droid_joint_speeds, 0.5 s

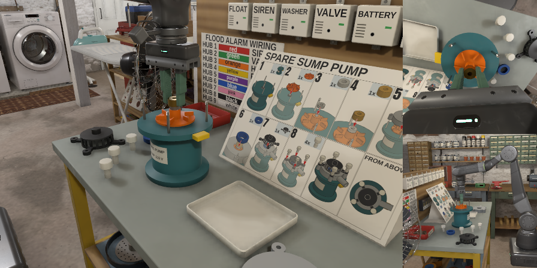R joints 8 24 75 0 81 155, 524 -130 184, 0 0 -100, -29 96 0, 27. Torso joints 382. Base. Camera 156 -691 396, 57 72 -41, 78 -62 -1

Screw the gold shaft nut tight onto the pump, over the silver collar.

[0.00, 0.00, 0.00, 0.00, 0.00, 0.02, 0.62, 0.000, 0.000, 0.000, 0.000]
